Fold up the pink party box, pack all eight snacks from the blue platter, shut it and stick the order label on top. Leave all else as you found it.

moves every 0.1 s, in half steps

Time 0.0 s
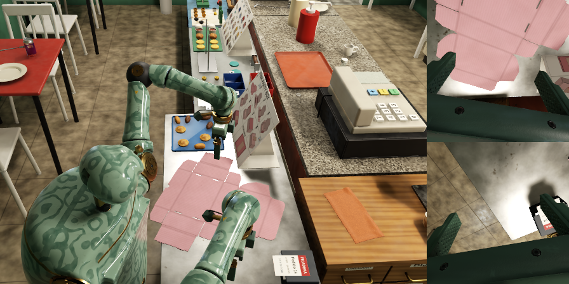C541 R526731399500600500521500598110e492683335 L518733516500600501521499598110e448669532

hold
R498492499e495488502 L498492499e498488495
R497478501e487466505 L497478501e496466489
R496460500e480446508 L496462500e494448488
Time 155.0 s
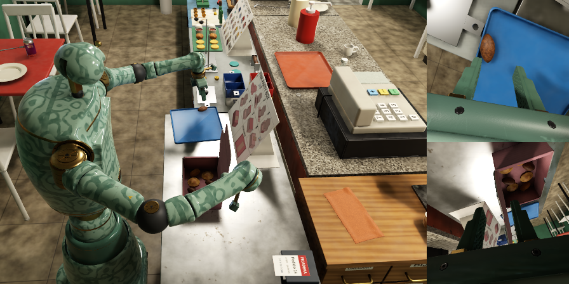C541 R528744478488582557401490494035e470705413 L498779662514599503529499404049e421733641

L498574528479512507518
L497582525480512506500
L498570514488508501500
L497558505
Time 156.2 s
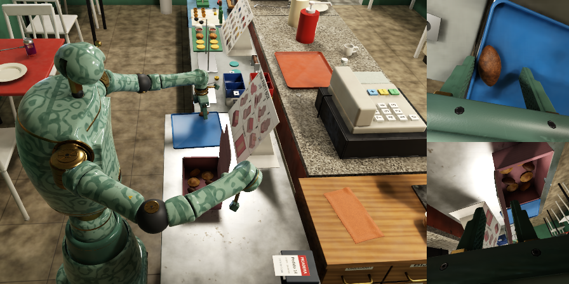C541 R528744479488582557401490494035e470705413 L500801652510599491522489403062e427742633

L507500457
hold
L499504497
L499508506
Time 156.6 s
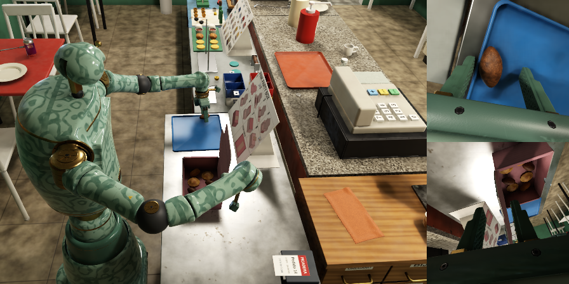C541 R528744478488582557401490494035e470705413 L501802648510599490522488403062e427743633

L500510504
L499508502
hold
hold
hold
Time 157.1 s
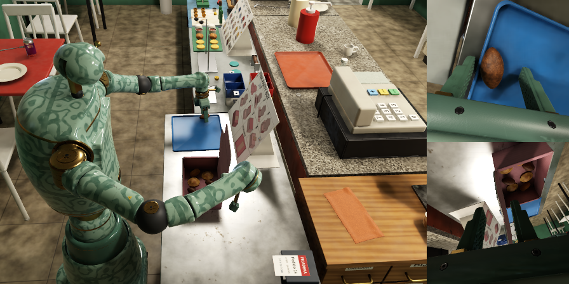C541 R528744478488582557401490494035e470705413 L501802649510599491522489403062e427743632

L499490502502496501500
L503476499506492501497
L504478491510488498500
L505492480511484496497
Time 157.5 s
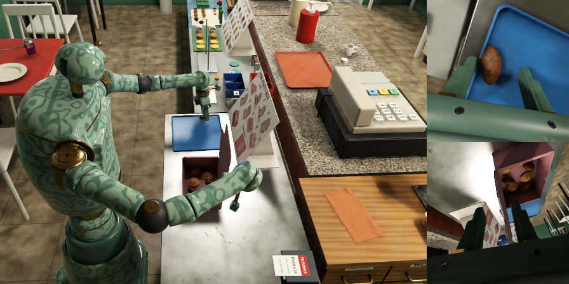C541 R528744479488582557401490494035e470705413 L502799648510599496528493404059e426742633

L507500477512482494500
L508502479512482494497
L503506488508490497500
L500510496503496499497
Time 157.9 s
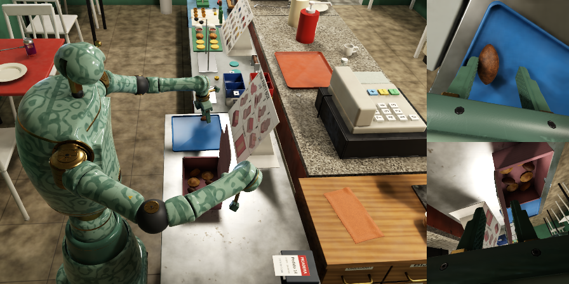C541 R528744478488582557401490494035e470705413 L503800644513599506538500408053e425744633

L498508499
hold
hold
hold
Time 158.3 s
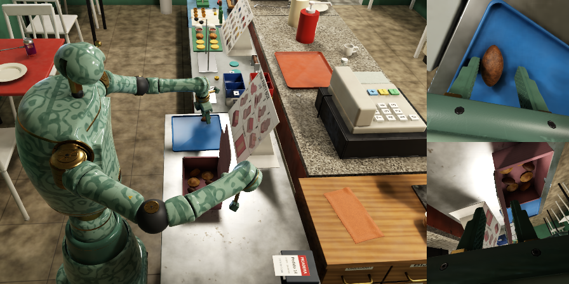C541 R528744479488582557401490494035e470705413 L503801644513599506539500408050e424745633

L500500500500500500497
hold
L498500499500500500497
L498498499
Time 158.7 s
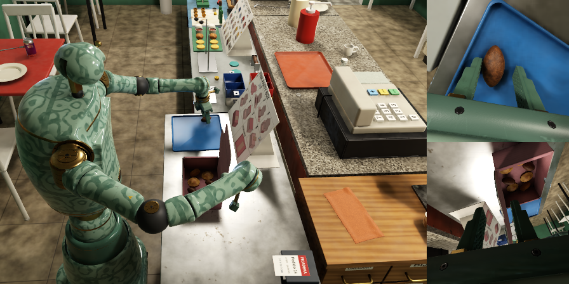C541 R528744478488582557401490494035e470705413 L503801644513599506539500408044e424745633

L498498499500500500497
hold
L499500502500500500497
hold
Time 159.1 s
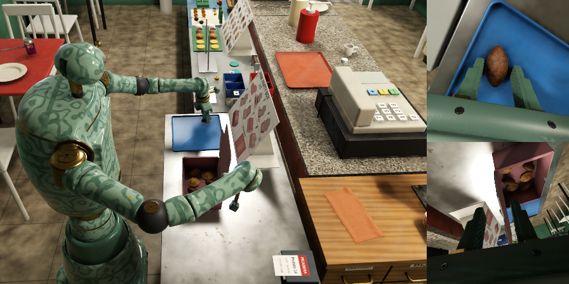C541 R528744478488582557401490494035e470705413 L503801644513599506539500408038e424745633

L500498500500500500497
hold
L498498499500500500497
hold
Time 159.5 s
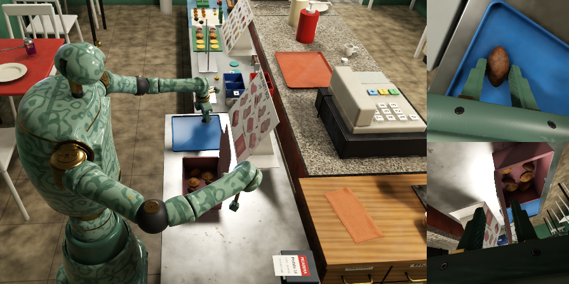C541 R528744478488582557401490494035e470705413 L503801644513599506539500408032e424745633

L500500500500500500497
L500500500
L500500500500500500497
hold
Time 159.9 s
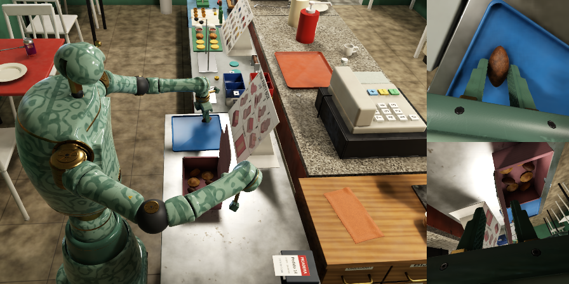C541 R528744478488582557401490494035e470705413 L503801644513599506539500408028e425745633

L498474499
L498428499500500500497
L497420501
L497458501
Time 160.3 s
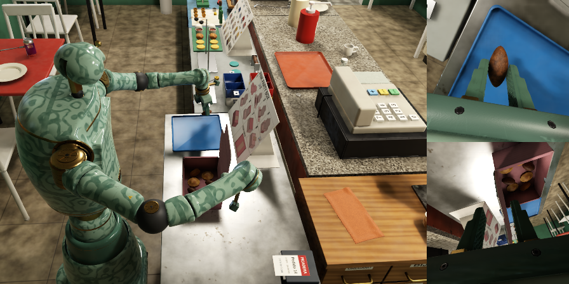C541 R528744478488582557401490494035e470705413 L503789644513599506539500408026e424741636

L500490500500500500497
hold
hold
L496484458500506500500
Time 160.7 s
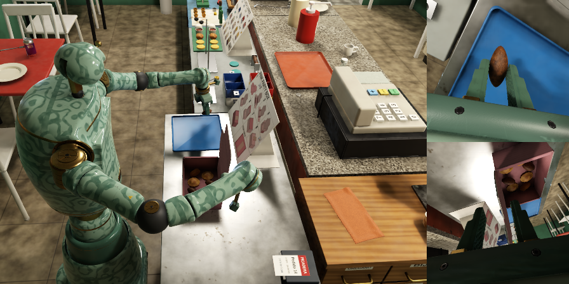C541 R528744479488582557401490494035e470705413 L503789644513599506539500408024e424740636

L496470416500510500497
L495466400500510500500e509506491
L496468398500510500500e515506487
L493472399499512502500e520504485
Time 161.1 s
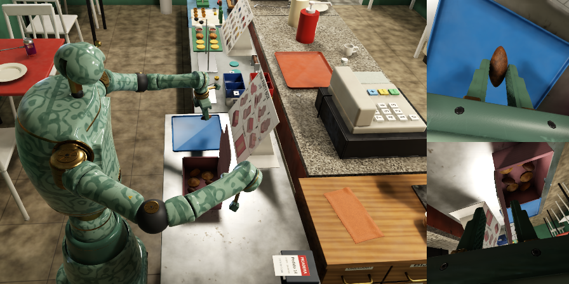C541 R528744478488582557401490494035e470705413 L503782622514599505531501405023e426741634

L492476396499512502500
L492482396499514502500
L490486395499516502500
L490490395500516500500
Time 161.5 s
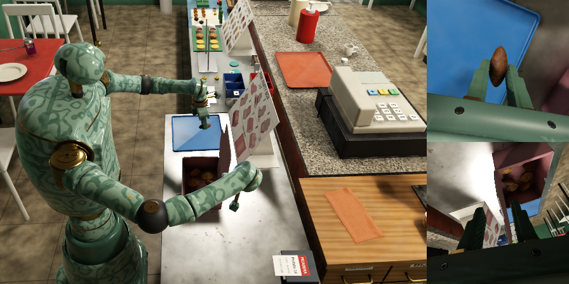C541 R528744478488582557401490494035e470705413 L502778599514599504521501402023e431742630

L489492393498516499500
L490494395497514501500e537512460
L490496397499514502500e540512455
L492496396500512500500e541508451
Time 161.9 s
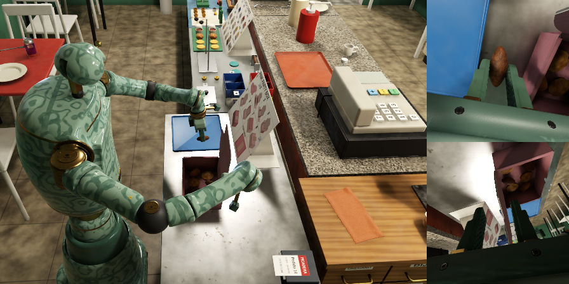C541 R528744478488582557401490494035e470705413 L500778577514599502510500401023e440744622

L492496396500510500500e541504447
L493498395500508500500e542504440
L495500395e540504435
L497502396498502499500
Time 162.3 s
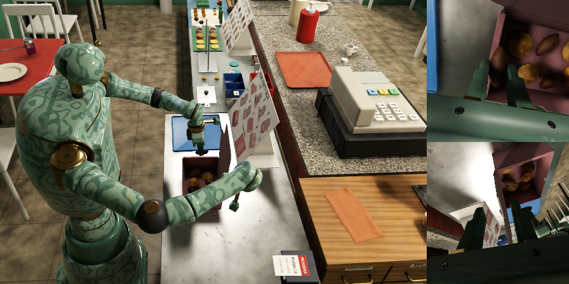C541 R528744478488582557401490494035e470705413 L500778554514599502506501400023e449745609

L498502397498502499500
L498504397
L499506402
L500522418e509516427
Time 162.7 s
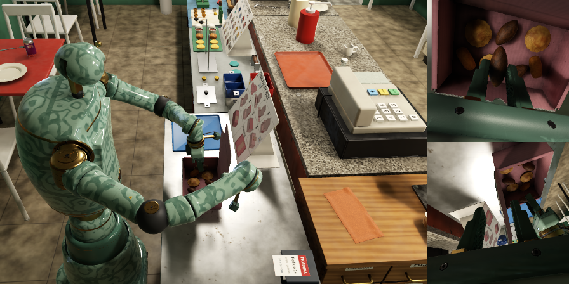C541 R528744478488582557401490494035e470705413 L500779534514599502505501400023e457744593

L503542439
L505568467
L508584488
L507578499
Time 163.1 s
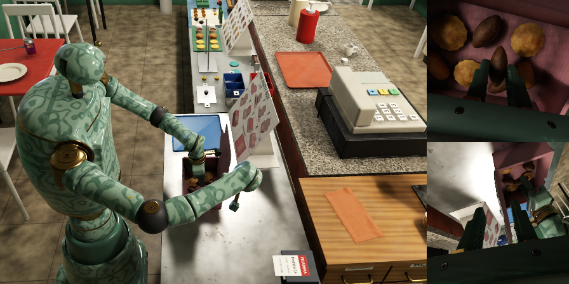C541 R528744478488582557401490494035e470705413 L502795525514599502505501400023e453751583

L505562503
L502536501
L499512502
hold
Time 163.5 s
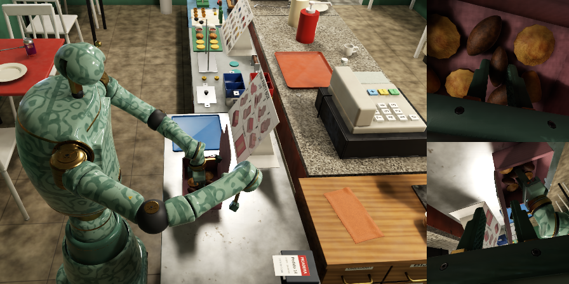C541 R528744478488582557401490494035e470705413 L502801526514599501505501400023e451754582

hold
hold
hold
L500500500500500500512
hold
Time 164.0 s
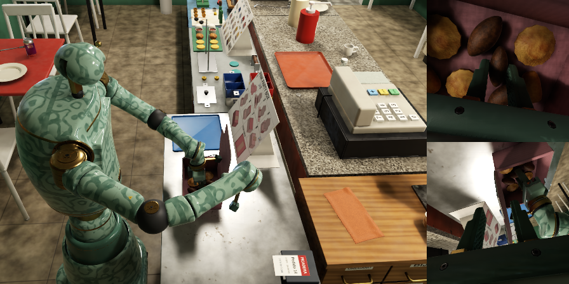C541 R528744478488582557401490494035e470705413 L502801526514599501505500400035e451755582

hold
hold
L496474500
L493432501
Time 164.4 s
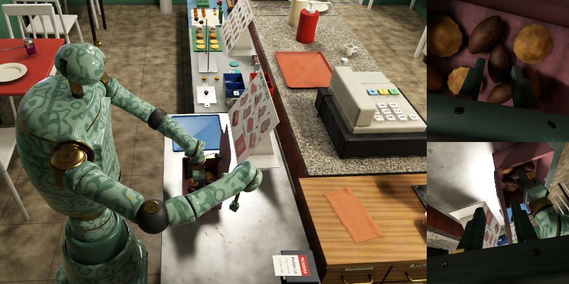C541 R528744478488582557401490494035e470705413 L502797526514599501505500400035e451754582

L489406508500498500500
L490408517499496502500
L492428536498490504500
L493450561497480507500e508470553
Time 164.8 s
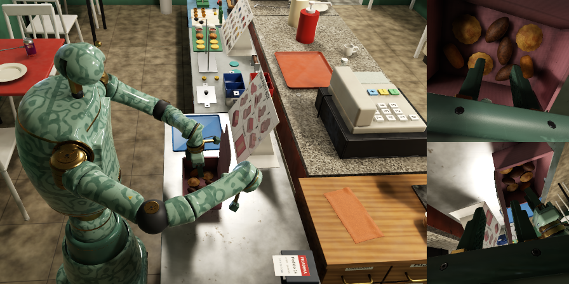C541 R528744478488581557401490494035e470705413 L500780531514599500511499401035e456746588

L494472581496474509500e495480566
L495486598496470509500e484484579
L498494606496466509500e478486583
L498494606495462511500e473484578
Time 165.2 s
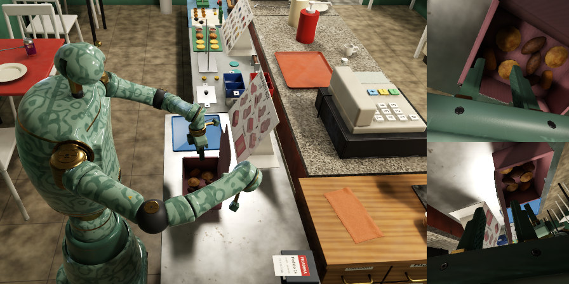C541 R528744478488582557401490494035e470705413 L499777552508600499534496406035e453743604

L500490598495460511500e476478568
L501480589495458511500e480472559
L507472579494456513500
L510464567493452514500
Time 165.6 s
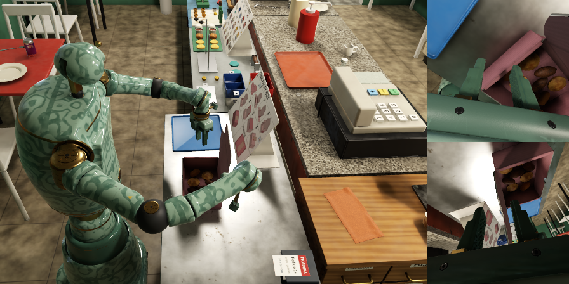C541 R528744478488582557401490494035e470705413 L500773568501600496559496419035e448737618

L512456557493450514500
L517448548494448513500
L523444535491446514500
L532440520491446514500
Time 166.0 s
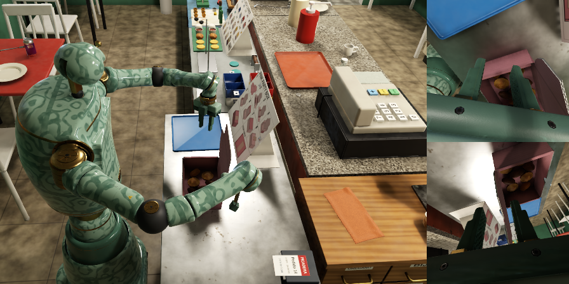C541 R528744479488582557401490494035e470705413 L504761580494599488589500454035e449726624

L545438504493446514500
L556436485494448513500
L565432471492448512500
L568430464492446512500
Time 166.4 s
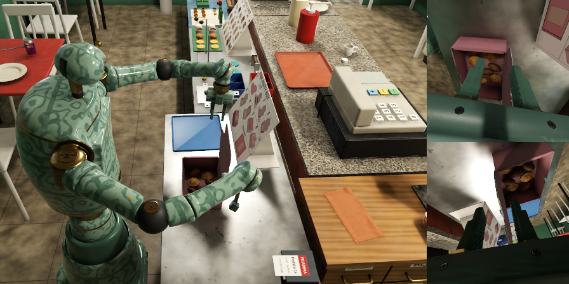C541 R528744478488582557401490494035e470705413 L517747576490597479599508492035e457713617

L554446471494458508500
L526474484
L504494495500496500500
hold
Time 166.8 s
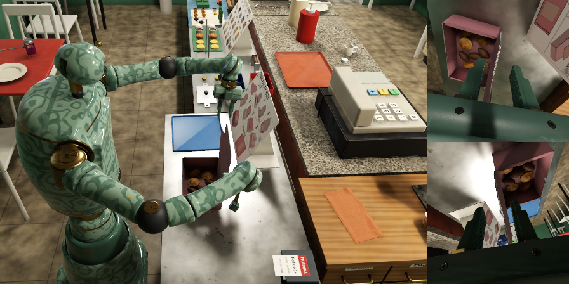C541 R528744478488582557401490494035e470705413 L523741573491597476599511506035e462706610

hold
R496526518 L498522495
R491552538 L496544489
R490560544 L495554487499500497500
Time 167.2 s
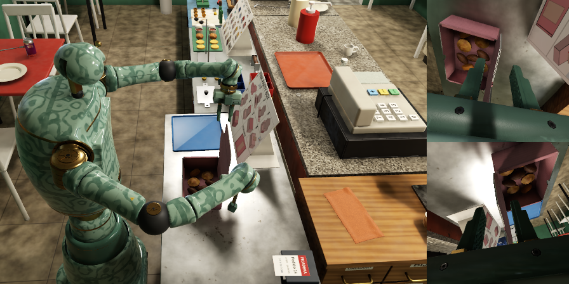C541 R527751484488582557401490494035e471708414 L522748572491597476599511506035e462710610

R490558544e506524514 L494554486e494546499
R488560543e507522517 L492560485
R491556538 L493560483
R495536524 L496540489
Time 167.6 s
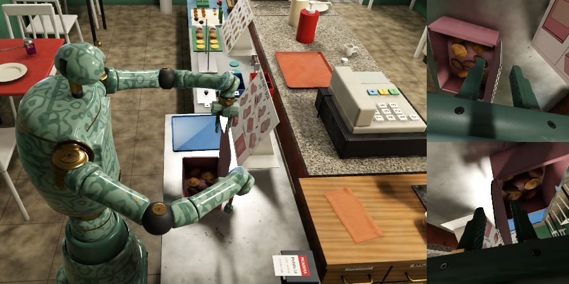C541 R525764492488582557401489494035e472714418 L521760568491597476599510506035e460719609

R498510508
R497498501
hold
hold
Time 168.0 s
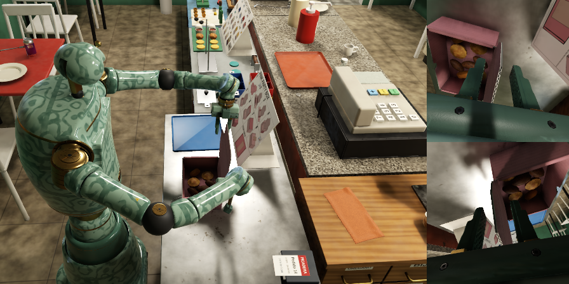C541 R525764493488581557401490494035e472715419 L521761568492597475599510506035e460720609

R500498500500500500465 L500500500500500500465
hold
hold
hold
hold
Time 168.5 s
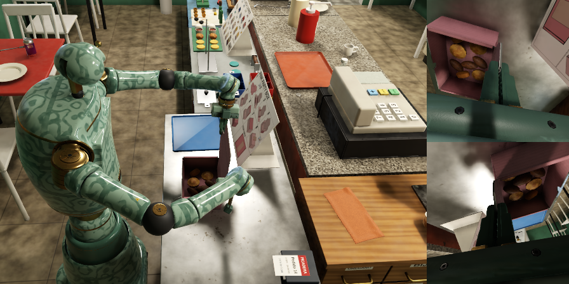C541 R525764493489582557401490494002e472715419 L521761568491597475599510506002e460720609

hold
hold
R487498500497522496500 L486498498502478496500
R475498501496544494500 L475498497503456493500
R467498504495554491500 L470498494503446490500
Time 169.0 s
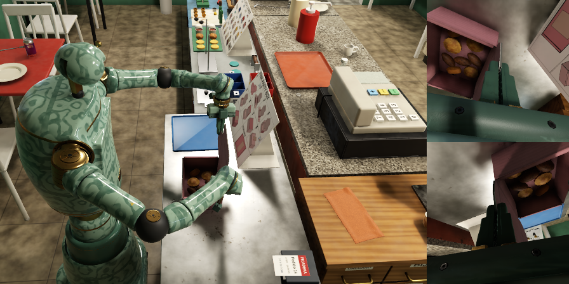C541 R522764493505583556402495516002e469714412 L518761568501597477596506527002e457721614

R469500505496552494500 L470498492502446492500
R471502508498552495500 L474500490502446492500
R473502509498552495500 L475500488499446493500
R472502513499552493500 L475500488499446493500
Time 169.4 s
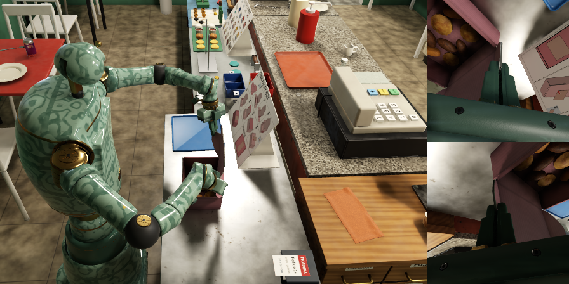C541 R516764494532582548416501554002e463710405 L513761566516597482577500564002e452722622

R473504514499554493500 L477502487497448492500
R477504516501554494500 L478502485497448492500
R479506516501552494500 L481502484497446492500
R482506518502552492500 L484504483495446491500
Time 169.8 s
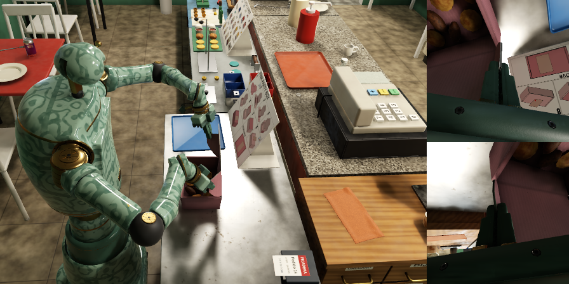C541 R511764497554578532445504583002e466712408 L508761562528595490545496589002e450721625

R484506519503552493500 L484504483494448490500
R486506520503552493500 L485504484494448490500
R489506519506552492500 L486504482493448492500
R490506520506554492500e535518579 L489504481491446491500
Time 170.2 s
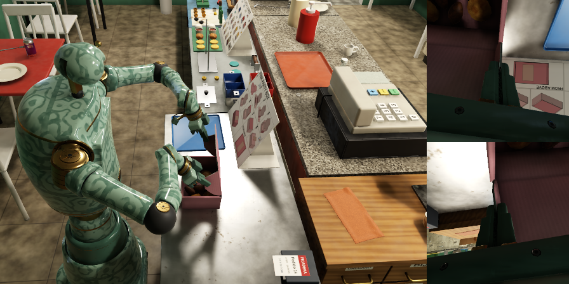C541 R508765502568573511482501598002e473717421 L505762559538593500506498600002e452720623

R491508518507550490500e529518578 L491506482492450489500
R489514510505530480500e512528553 L483512490494470480500
R481522502502510468500e498542528 L475520497498490468500
R477526498500502462500e487560514 L470524499499498464500
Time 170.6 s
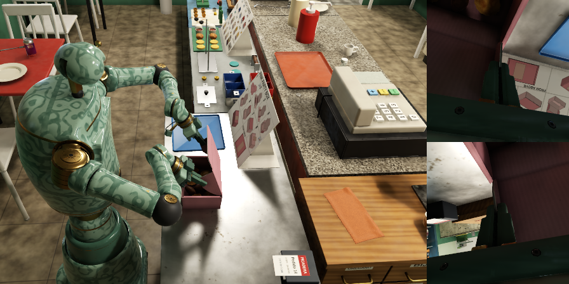C541 R505768504581558501500497600002e476723432 L501766556555583505488502599002e451722622

R479526499500500462500e474580508 L471526500499498464500
R481528498499500464500e463592502 L474526499501500465500
R481528498500500467500e460584501 L477524498500500467500
R487518498501502479500e473550500 L485514499501500480500
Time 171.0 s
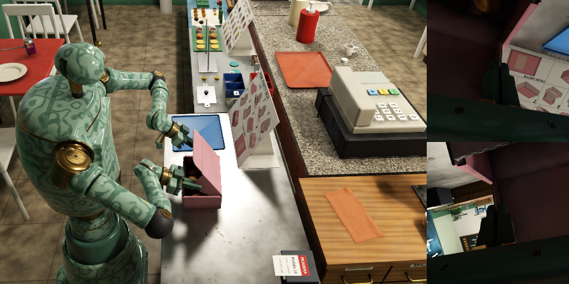C541 R501773504594535502499496600002e469740433 L496771556575566506488504599002e446732624

R495508497e488518501 L494504499501500494516
Re498504499
hold
L500500500499500502500
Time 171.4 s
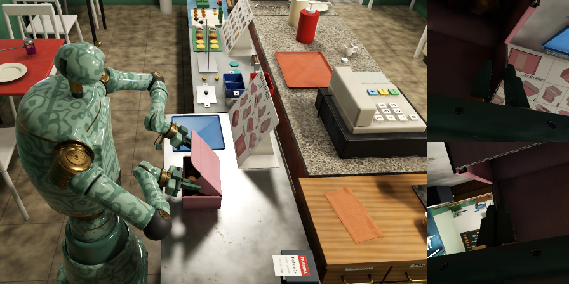C541 R500774504594534502500495600002e468742433 L496771556575565507488503599018e445734624

L496494500
L470470503502506510500
L447444514507510519494
L457432535505508522500
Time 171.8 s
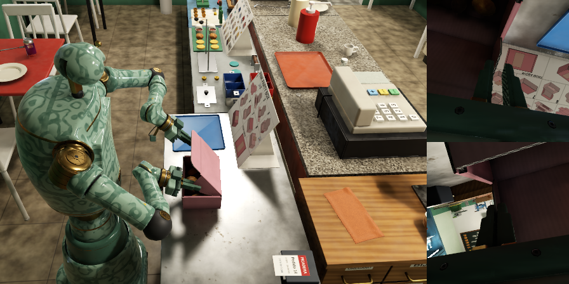C541 R500774504594534502500495600002e468742433 L489763558569572504493501600012e444730627

L480432550502504523494
L508428544500502522500
R501504498499500502500 L531426524501500521495
L544432497501500516500
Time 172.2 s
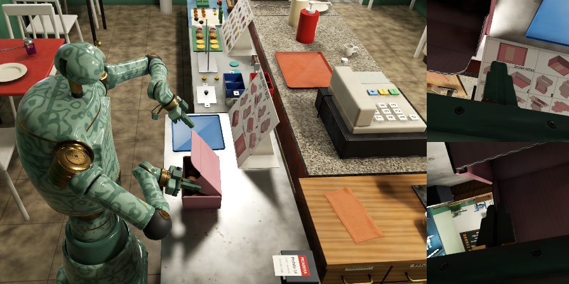C541 R500774504594534502500496600002e468742433 L492747566558582504494500600000e443716633

L544444473500500513500
L531466444500500509500
L518486422500500504500
L505502407
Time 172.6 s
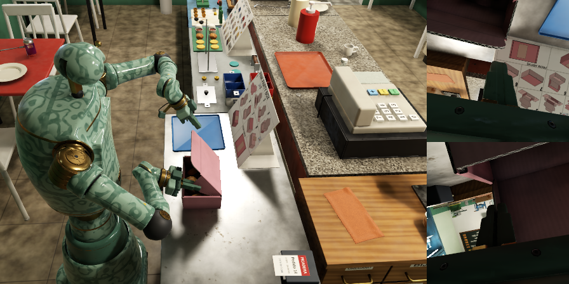C541 R500774504594534502500496600002e468742434 L498742555553585503494500600000e454708622

L499512402
L488518410e543498421
L478522425e531504431
L466530446e520508450
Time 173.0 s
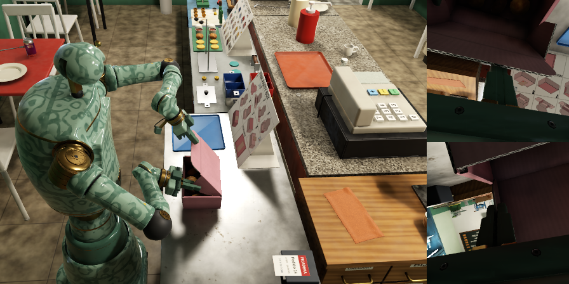C541 R500774504594534502499496600002e468742434 L496745536553585504494499600000e464706605

L461538466e511512468
L464548483e503526484
R503500499 L474560494e498544495
L493568501
